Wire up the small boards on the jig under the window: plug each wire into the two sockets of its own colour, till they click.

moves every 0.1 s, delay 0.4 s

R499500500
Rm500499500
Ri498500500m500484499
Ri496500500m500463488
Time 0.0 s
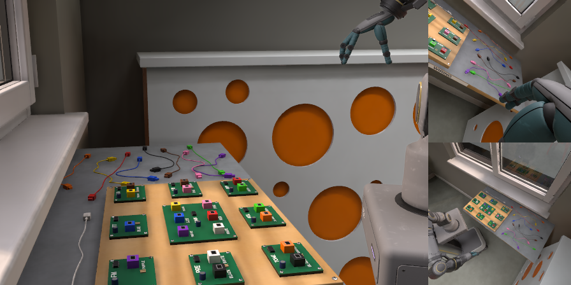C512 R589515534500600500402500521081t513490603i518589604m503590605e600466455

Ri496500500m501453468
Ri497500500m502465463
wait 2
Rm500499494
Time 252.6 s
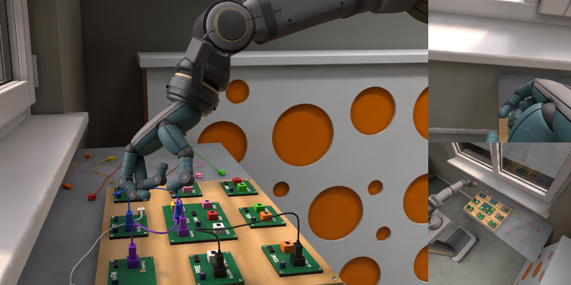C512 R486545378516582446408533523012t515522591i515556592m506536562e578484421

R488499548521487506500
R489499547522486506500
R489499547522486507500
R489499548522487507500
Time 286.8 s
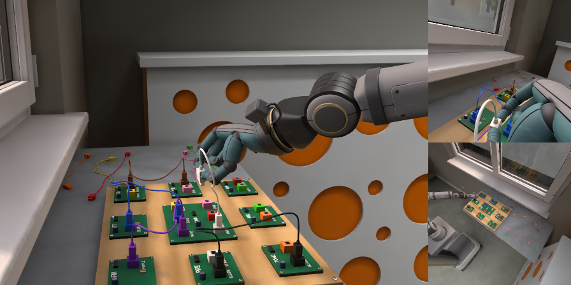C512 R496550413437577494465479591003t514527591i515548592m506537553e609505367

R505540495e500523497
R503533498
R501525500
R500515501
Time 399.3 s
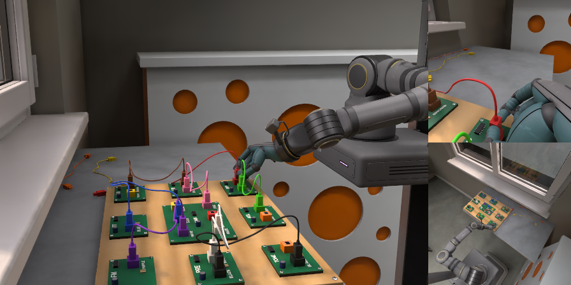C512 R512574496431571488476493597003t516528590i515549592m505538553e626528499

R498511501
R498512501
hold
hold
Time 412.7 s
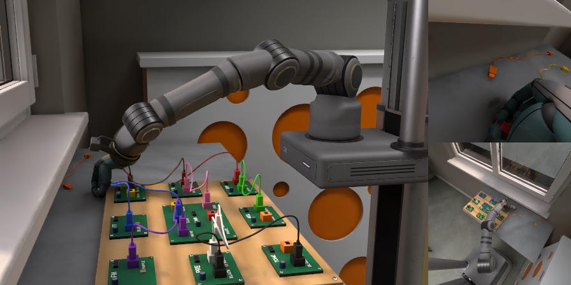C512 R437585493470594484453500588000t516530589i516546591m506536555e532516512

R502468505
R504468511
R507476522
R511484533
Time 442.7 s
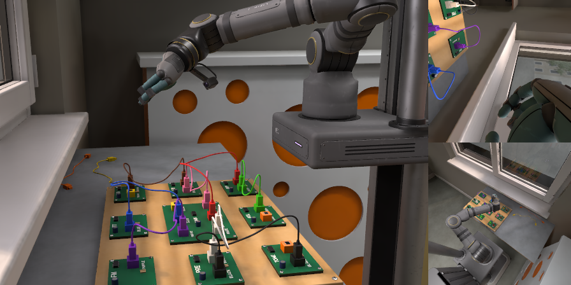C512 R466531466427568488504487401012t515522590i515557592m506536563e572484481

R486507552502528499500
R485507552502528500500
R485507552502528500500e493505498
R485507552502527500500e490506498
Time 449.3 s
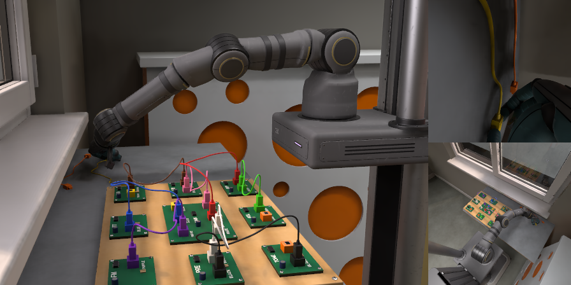C512 R429583569531563571409499541005t514526590i515551591m506536562e507513524

hold
Rt502509496i501492497m500500497
hold
hold
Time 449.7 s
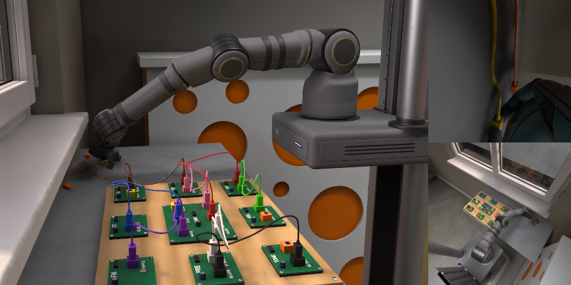C512 R429583568531563571409500541003t514527590i515549590m506537559e507513524

R501500500m500500498
R503495501
R506489501
R512486503t502508496i501494497m500501499
R517486504t501505498i500496499m500501499
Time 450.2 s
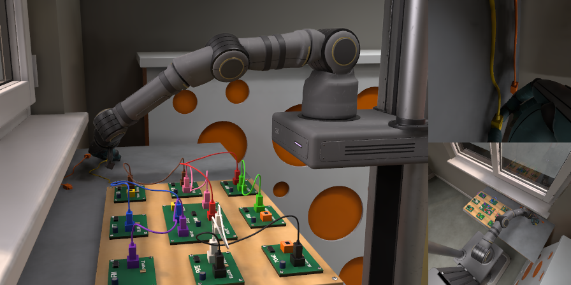C512 R429583568531563571409500541003t514527590i515549591m506537555e507513524

R515491503t501504498i500497499
R511495502
R505498501
hold
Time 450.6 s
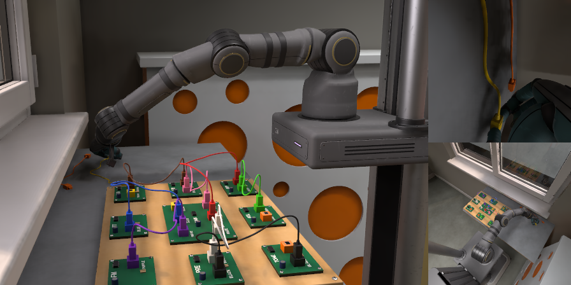C512 R430581569531563571409500541003t514527590i515549591m506537554e508509522

hold
hold
hold
hold
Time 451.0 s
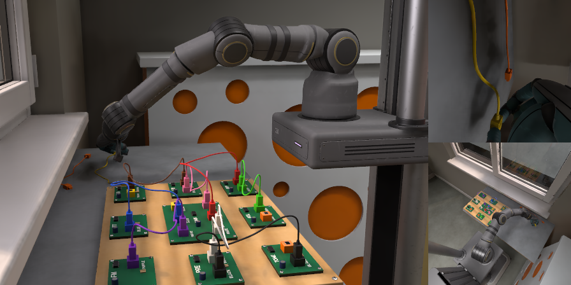C512 R434579569531563571409500541004t515527590i515549591m506538553e509504519

R501492500
R503482501499500500500
R505466500497501502500
R508453499495503506500
R510445495492506511500
R512443490489508515500t501505498
R514447482487510517500t501506497i501496498
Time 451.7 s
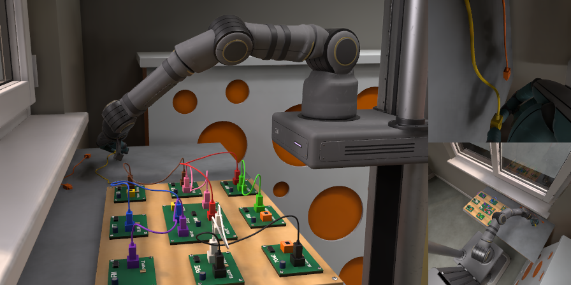C512 R434578569531563571409500541004t515527590i515549591m506538553e509502518

R515452473486510518500t501507497i501495498
R516461464486511519500t501508496i501494497
R516469457486511519500t501509496i501493497
R516479451486511519500t501509495
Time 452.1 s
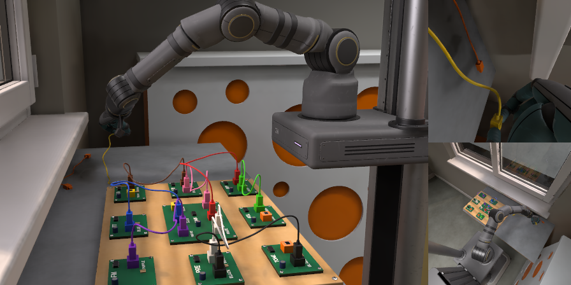C512 R437563568528570565411495545004t515527590i515549591m506538553e514488516

R515486449486510519500
R515493447486510519500t501506497i501496498e526484485
R514496446486510519500t501504498i501497499
R514498446486510519500
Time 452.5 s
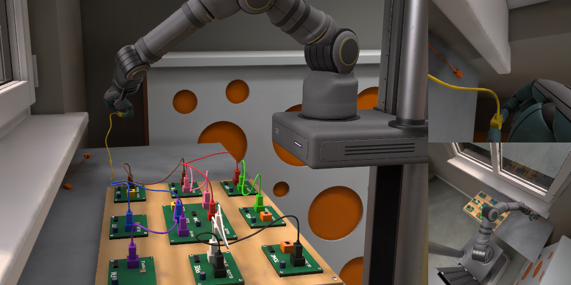C512 R441551558519584551418485555003t515527590i515549591m506538553e523475512

R514499445486510519500i500497499
R514500445485510519500
R514500445485511519500
R514500446485511519500
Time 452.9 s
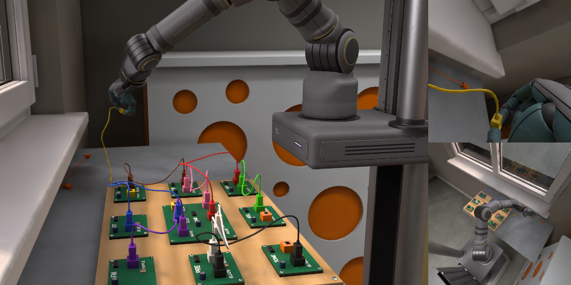C512 R445547542506593537428478566003t514527590i516549591m506538553e531469508

R513501446486511520500
R513503445486510520500
R511504445486510520500
R510506444485510519500
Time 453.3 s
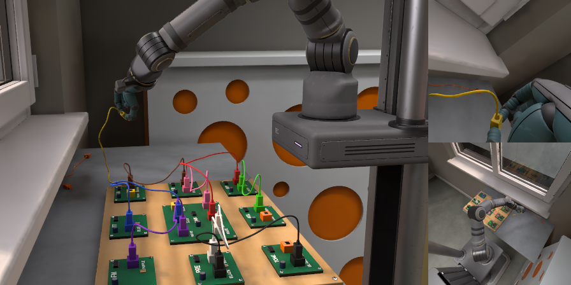C512 R449547525490597523440476576003t515527590i515549592m506538553e538468502

R509507444485510519500
R509508444485510519500
R508510445486510519500
R507517447486510519500
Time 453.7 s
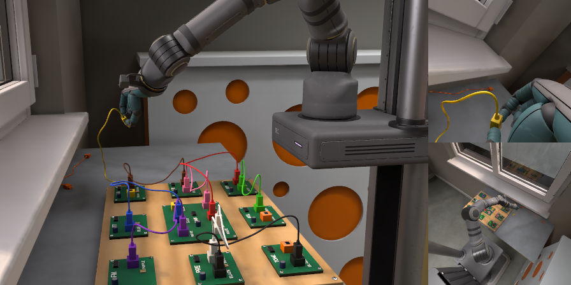C512 R452548508472595511454477586003t515527590i515549592m506538553e545469496

R506525451486509519500
R505538464489507515500
R504547477492505511500
R505548490495503506500
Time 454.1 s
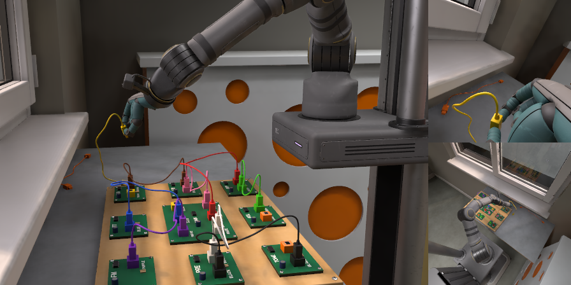C512 R454550490454589501468482593003t515527590i515549592m506538553e551475489

R507541498
R509530502
R510520503e509513494
R508511503i501495498
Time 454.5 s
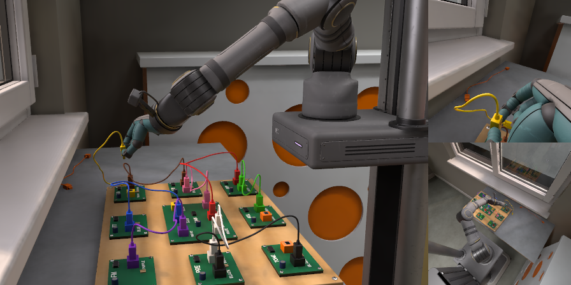C512 R456559477439579495478489597003t515527590i515549592m506538553e553486483

hold
hold
hold
hold
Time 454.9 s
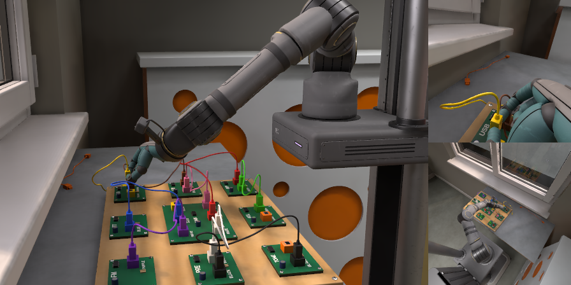C512 R458570477437577494480491598003t515527590i515549592m506538553e554493480

hold
hold
R499502500501499501500
R498504500501498502500e504512496
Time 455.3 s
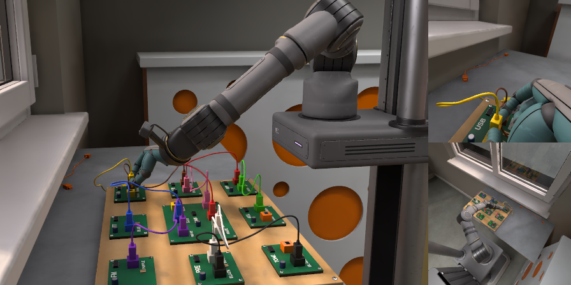C512 R459571477437578494480491598004t515527590i515548591m506538553e555494479

R497505500e506513496
R498504500
R498503501
R499503501
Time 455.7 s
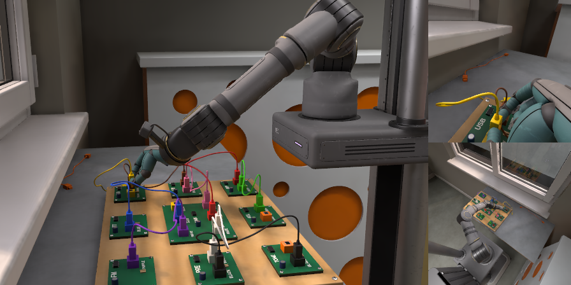C512 R459571477437578494480491598004t515527590i515548591m506538553e555494479

hold
hold
hold
hold
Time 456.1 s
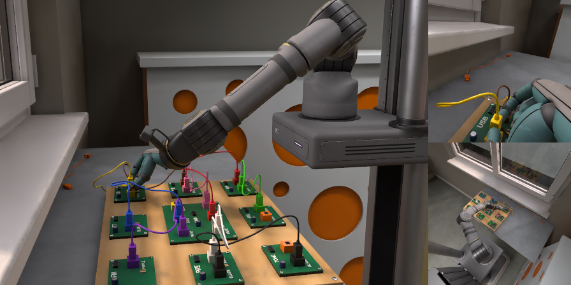C512 R459573477436577494478490597004t515527590i515548591m506538553e557498478

hold
Rt500506498
Ri501495498
Rt501507497i501494497
